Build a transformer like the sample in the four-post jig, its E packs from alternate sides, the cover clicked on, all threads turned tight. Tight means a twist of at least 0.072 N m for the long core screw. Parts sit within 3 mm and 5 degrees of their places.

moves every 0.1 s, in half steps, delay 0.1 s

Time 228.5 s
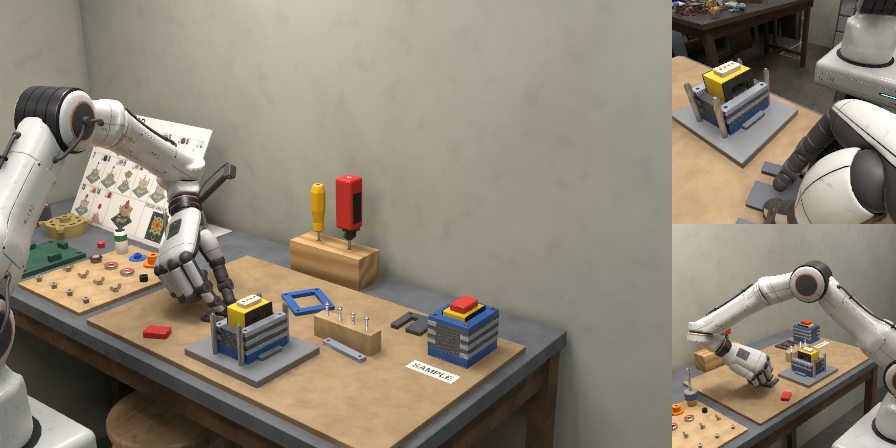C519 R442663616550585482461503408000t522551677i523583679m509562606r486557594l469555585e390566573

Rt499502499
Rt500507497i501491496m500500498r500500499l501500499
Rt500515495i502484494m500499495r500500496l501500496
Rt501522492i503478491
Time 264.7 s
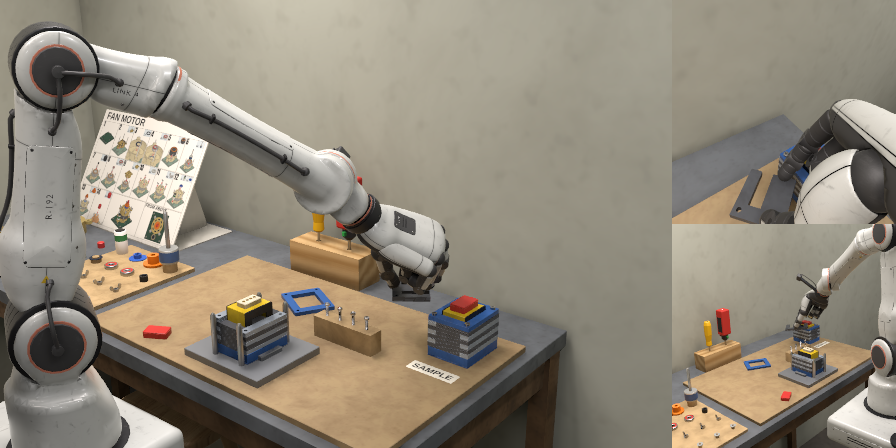C519 R529639584502587550600502494022t521538677i522598678m509564589r486561579l469559572e411536514

R493498481500476500500
R493498478500470500500
R491498473500464500500
R489496466500454500500
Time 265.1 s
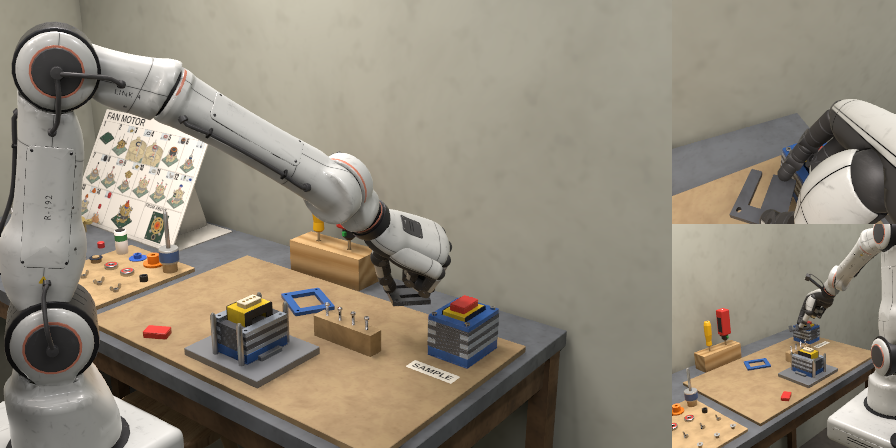C519 R527639580491587549599502515022t521538677i522598678m509564589r486561579l469559572e414537514

R484496459502442501500
R481498452502436501500
R481498449501430503500
R477500447501422503500
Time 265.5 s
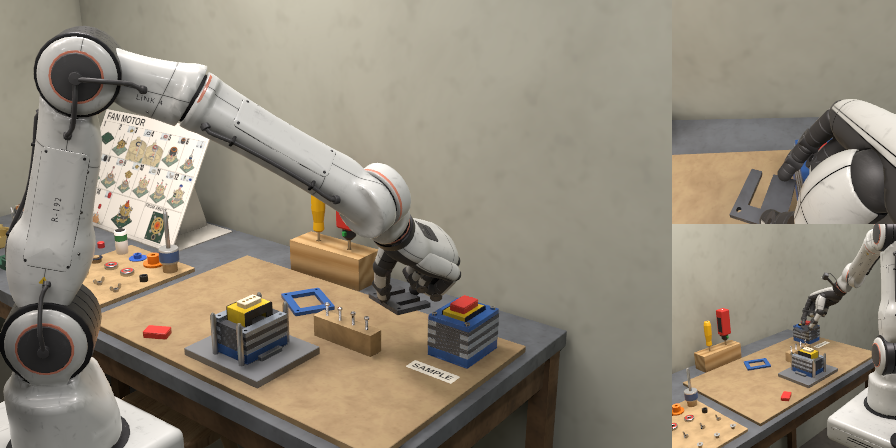C519 R523639570472587541584501555022t521538677i522598678m509564589r486561579l469559572e426539512

R474500448501420503500
R473504446499420504500
R472508448499420504500
R471530450499420504500
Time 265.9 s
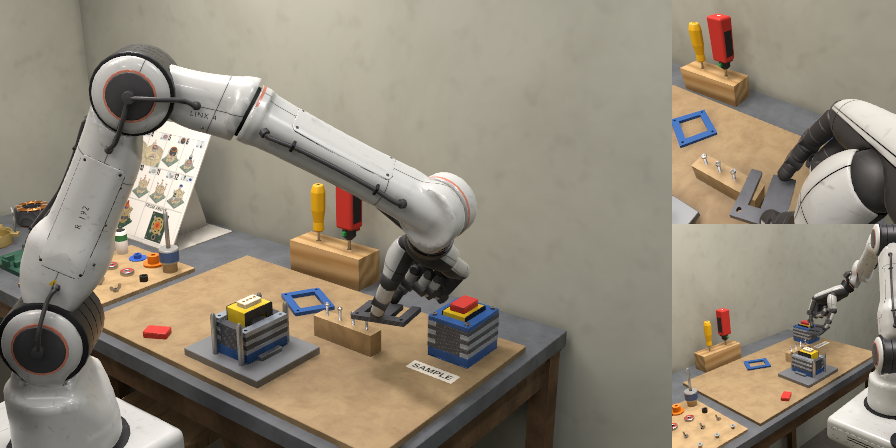C519 R517639558455587519540501592022t521538677i522598678m509564589r486561579l469559572e444547511

R468556450499420504500
R468578453497424505500
R469586456497430505500
R474570466498444503500
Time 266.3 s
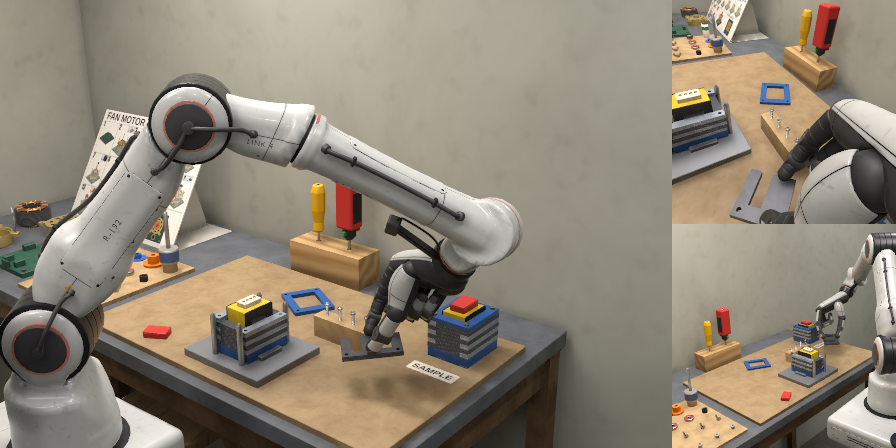C519 R510652547452587492484501599022t521538677i522598678m509564589r486561579l469559572e459557514

R484542480498468503500
R490522489496484502500
R494514494
R497506498
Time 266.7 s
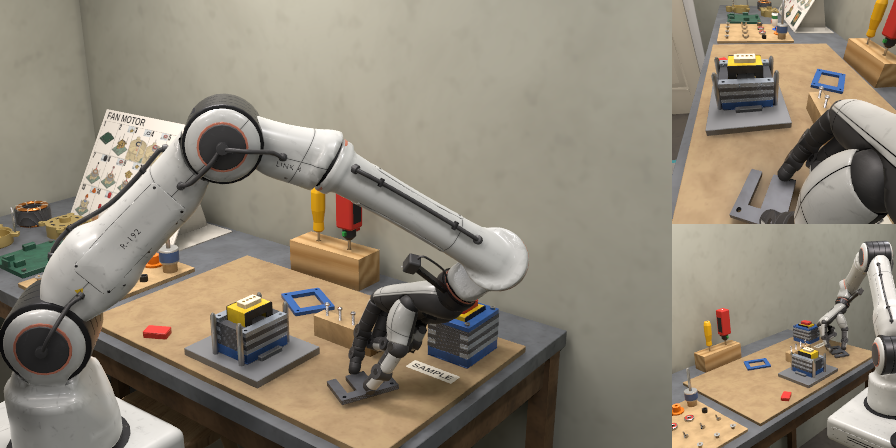C519 R508661542454587481464501593022t521538677i522598678m509564589r486561579l469559572e463561516

hold
hold
hold
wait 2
R497498501
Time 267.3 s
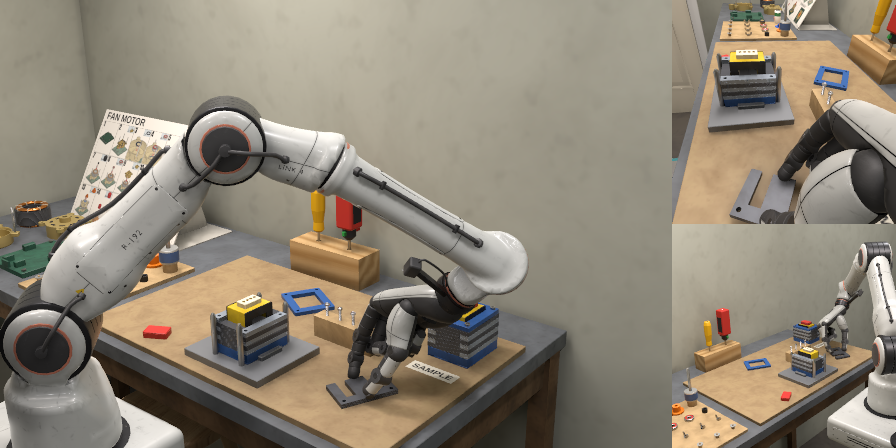C519 R508662542454586480464502593022t521538677i522598678m509564589r486561579l469559572e463561516

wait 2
R497496501
R497498501t502517496i502484496m500500501r500500501l500500501
Rt501507498i501492498m500499507r500500505l500500504
Rt501497500i500500499m500499508r500497511l501497509
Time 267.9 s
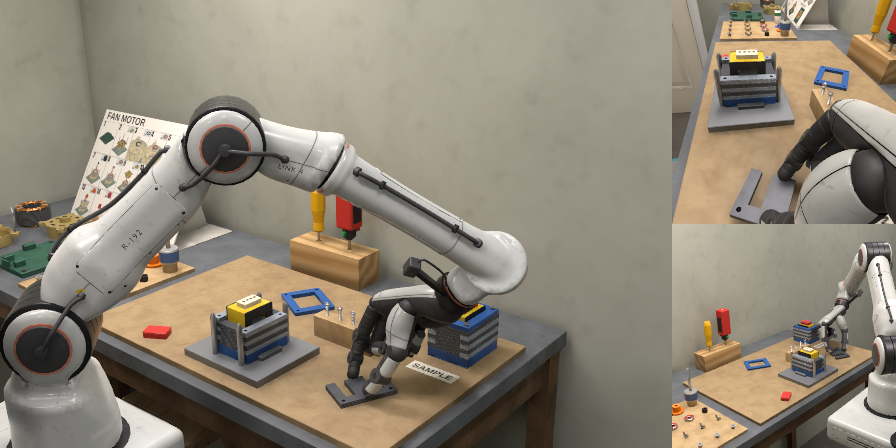C519 R508662542454586480464502593022t521538677i522598678m509564589r486561580l469559573e463561516

Rt501495500i500502500m500498512r500498507l501497509
Rt501494500m500497507r500499504l501498506
Rt500496500m500498505r500500503l501499503
R498494499t500499500m500501503l501500502
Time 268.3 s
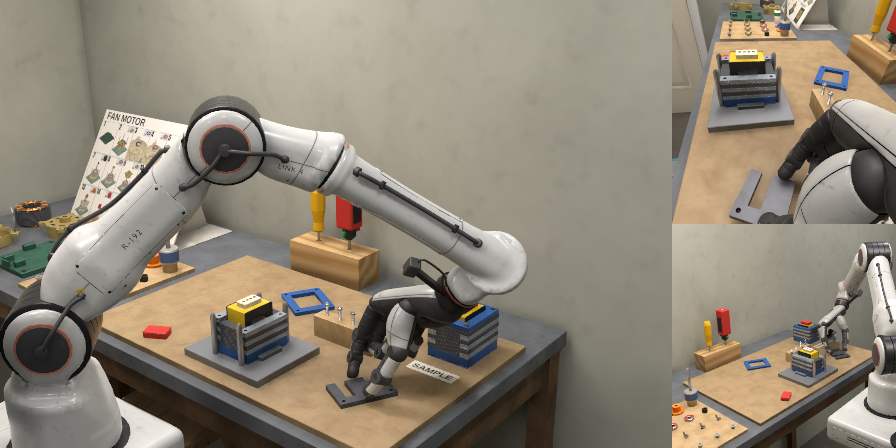C519 R508662543454586480464502593027t522532677i522600678m509560602r486559589l469556583e463561516

R498486499r500500503
R501482498500504500500r500499502l500500501
R508482498500512500500t500501500m499501501r500499502
R527484496500536500500t500506500i500494500
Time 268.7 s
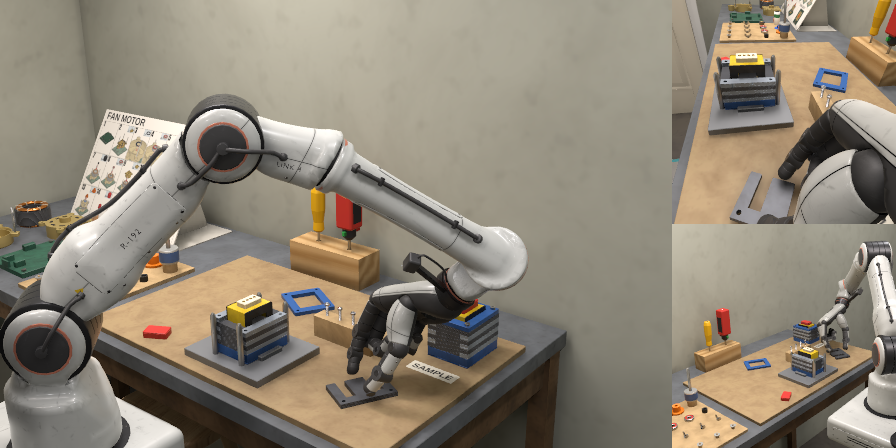C519 R508660542454586481465502593028t522532677i522600678m509561605r486558593l470556584e462561516

R549484491500564500500t500512500i500489500
R562488485499584502500t500512500i500488500
R570494484500596500500t500504499i500495499
R569498485501600498500t502519494i503480494m500500497r500500497l501501497
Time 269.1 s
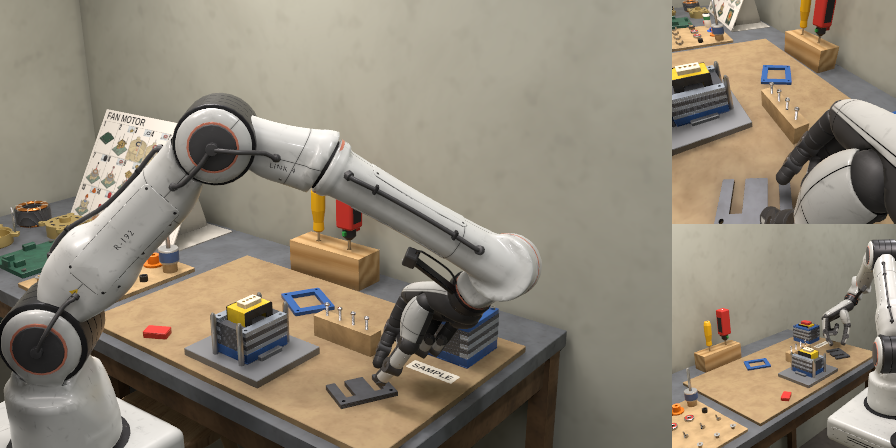C519 R517657542448585501506503600012t522543677i522591678m509562605r486557594l470555585e461559509

R569498485501604498500t500502500i500497500m500500501r499500500l501500500
R563498488501600498500t500509497i501490497m500500499r500500499l500500499
R559498490499594497500t502522492i504478491m500500496r500501497l500500497
R542500494498570496500t499498501i499501501m500500501r500500501l500500501
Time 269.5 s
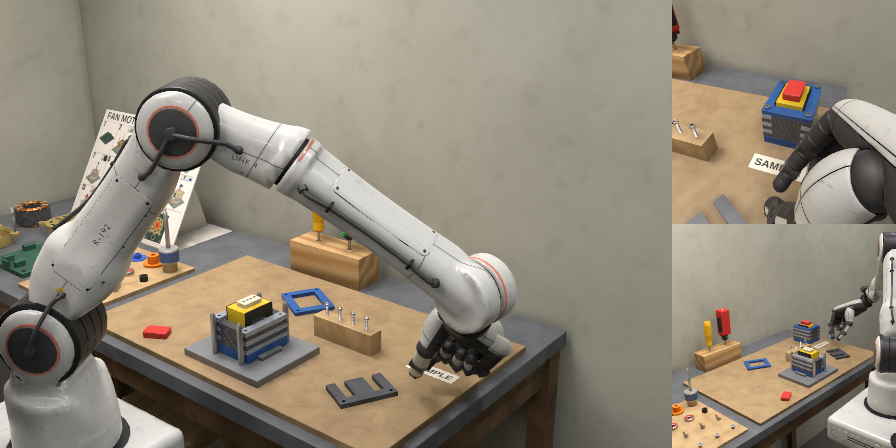C519 R535657541463584540577504564000t522555673i524577675m509562604r486557592l470556583e448550503

R524498496498544496500t501509498i501492498m500500499r500500499l501500499
R508498498498522496500t499490504i497511504m500500503r500500503l500500502
R503498499r500500502
Rl500500502
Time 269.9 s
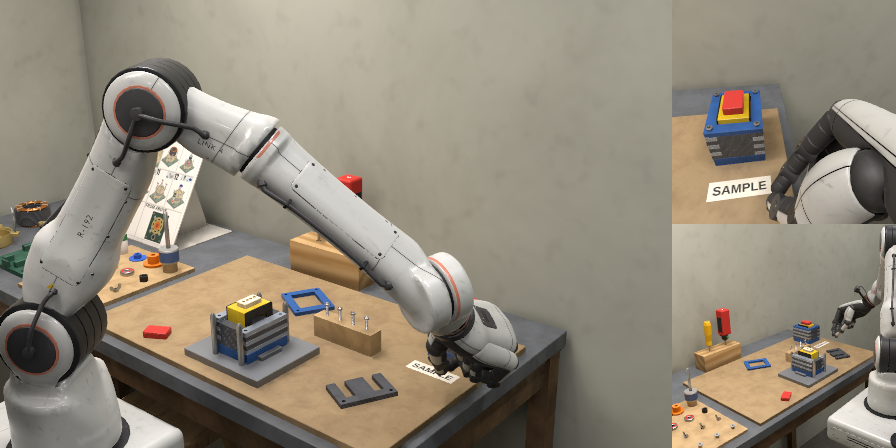C519 R541657541476584549592504540000t522556674i524576676m509562603r486557592l470556583e443547504

hold
hold
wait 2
R498498503
hold
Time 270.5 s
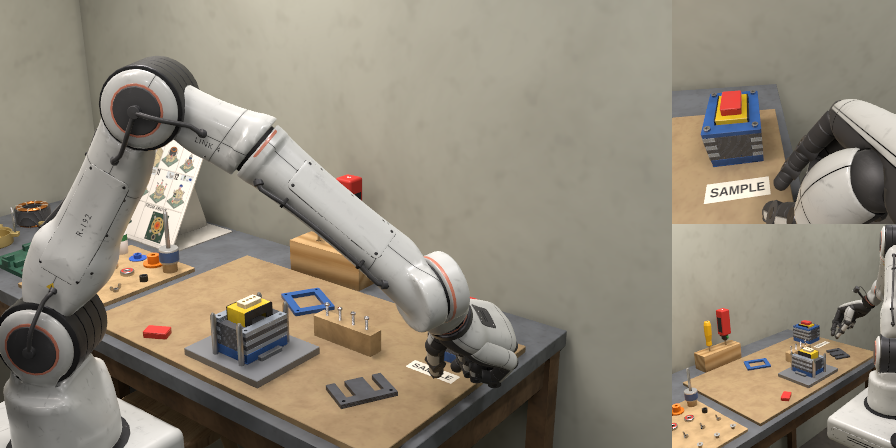C519 R541657541477585548592503539005t522548677i522585678m509562605r486557594l469556585e443546504

hold
R498500499
B497504500
B488513500
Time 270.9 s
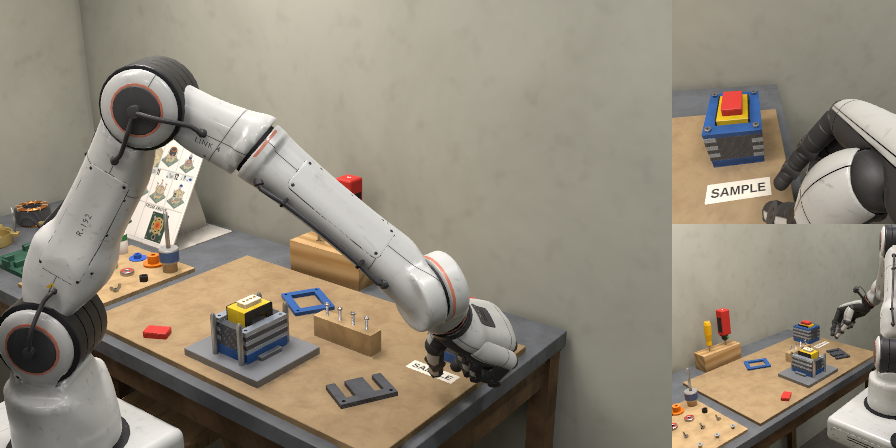C519 R540657541477584548592503539005t522548677i522585678m509562605r486557594l469556585e442547504

B478525500
R493494500501500498500 B470535501
B465541501
B466540500
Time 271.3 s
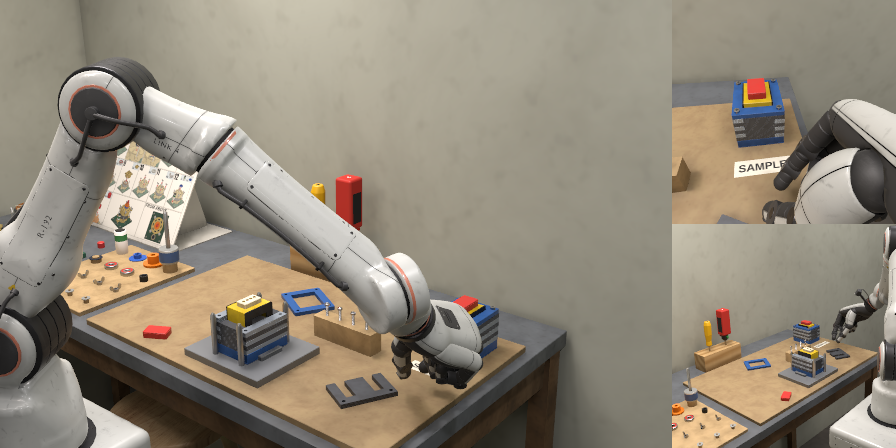C519 R525657541476584548592503540005t522548677i522585678m509562605r486557594l469556585e430546504

B471534500
B479524500
B489512500
hold
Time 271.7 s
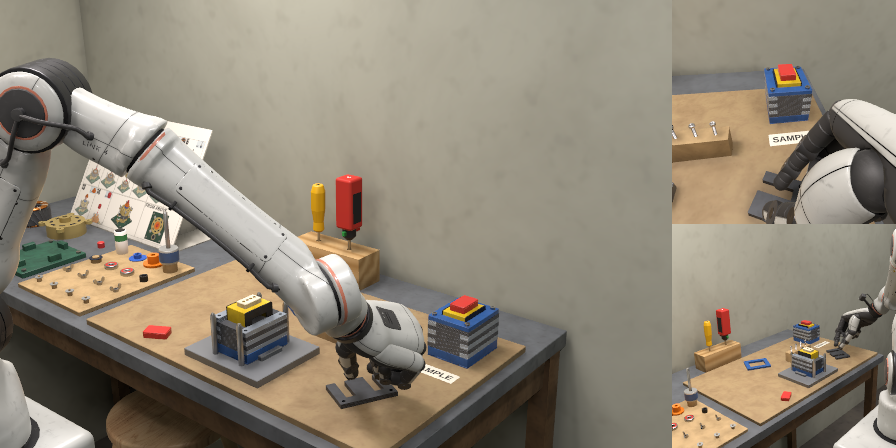C519 R507657540477584548592502539005t522548677i522585678m509562605r486557594l469556585e411547503

hold
hold
hold
R497504501
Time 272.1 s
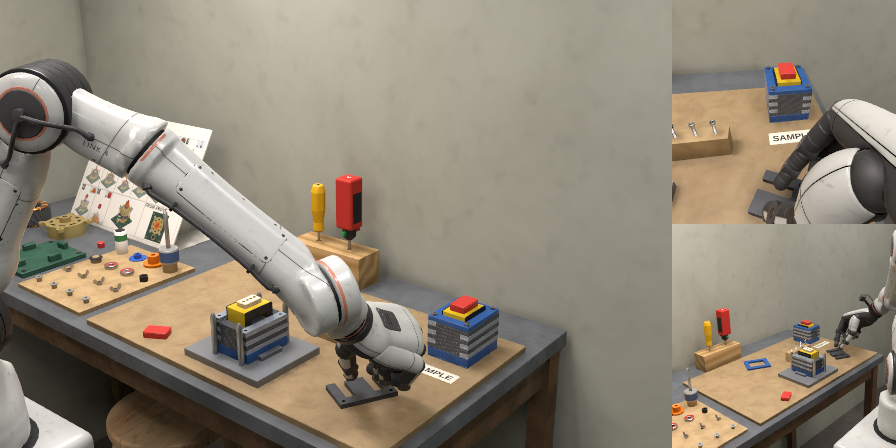C519 R508657540477584548592503539005t522548677i522585678m509562605r486557594l469556585e410547503

R496512499500502500500
R496520499
R498522499
R500520500
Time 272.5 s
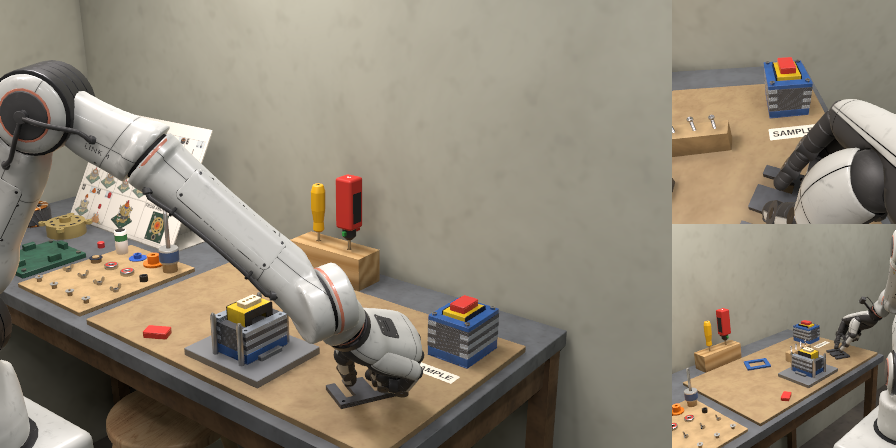C519 R507661540477584549592503539005t522548677i522585678m509562605r486557594l469556585e412548503

R499512502
R497506501
hold
Ri500502500
Rt500505500i500497500
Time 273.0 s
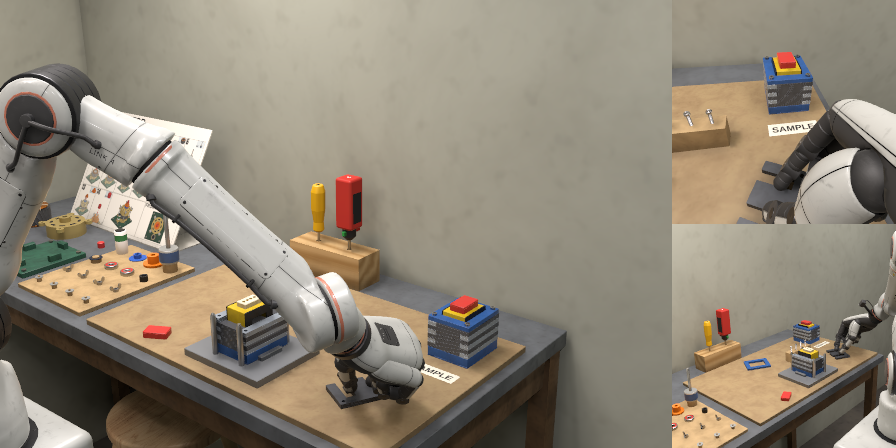C519 R508662540477584549592502539005t522548677i522584678m509562605r486557594l469556585e412548503

Rt500507500i500495500
hold
Rt500506500i501494500
Rt499503500i500499500
